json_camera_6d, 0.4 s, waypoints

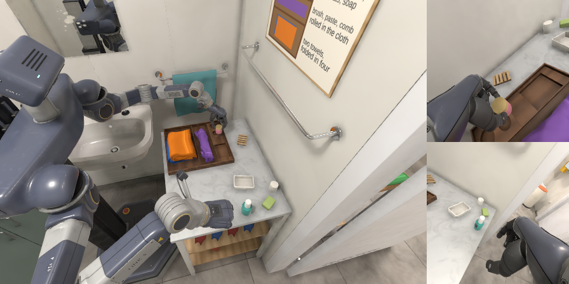R 13 234 647, -3 54 84, 97 -18 15, 34, tips 15 13 125, 15 80 125, 6 43 74, -10 40 66, -21 39 60. L 30 -83 1103, 0 79 61, -100 -1 2, 18, tips 15 -25 124, 16 -70 125, 7 -45 63, -10 -43 56, -22 -42 51. Base. Camera 850, -1 -67 -74
{"right": {"position": [0.013, 0.234, 0.647], "rotation": [-0.226, -0.826, 0.516, 0.974, -0.175, 0.146], "gripper": 0.034, "thumb": [0.015, 0.013, 0.125], "index": [0.015, 0.080, 0.125], "middle": [0.006, 0.043, 0.074], "ring": [-0.010, 0.040, 0.066], "little": [-0.021, 0.039, 0.060]}, "left": {"position": [0.030, -0.083, 1.103], "rotation": [-0.024, 0.612, -0.790, -1.000, -0.011, 0.021], "gripper": 0.018, "thumb": [0.015, -0.025, 0.124], "index": [0.016, -0.070, 0.125], "middle": [0.007, -0.045, 0.063], "ring": [-0.010, -0.043, 0.056], "little": [-0.022, -0.042, 0.051]}, "base": [0.000, 0.000, 0.000]}

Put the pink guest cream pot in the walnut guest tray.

{"right": {"position": [0.014, 0.235, 0.646], "rotation": [-0.226, -0.826, 0.517, 0.974, -0.175, 0.146], "gripper": 0.033, "thumb": [0.015, 0.013, 0.125], "index": [0.015, 0.080, 0.125], "middle": [0.006, 0.043, 0.075], "ring": [-0.010, 0.040, 0.066], "little": [-0.021, 0.039, 0.060]}, "left": {"position": [0.015, -0.085, 1.133], "rotation": [-0.022, 0.612, -0.790, -1.000, -0.017, 0.015], "gripper": 0.003, "thumb": [0.016, -0.035, 0.122], "index": [0.017, -0.061, 0.123], "middle": [0.007, -0.045, 0.063], "ring": [-0.010, -0.042, 0.057], "little": [-0.021, -0.041, 0.051]}, "base": [-0.001, 0.000, 0.000]}
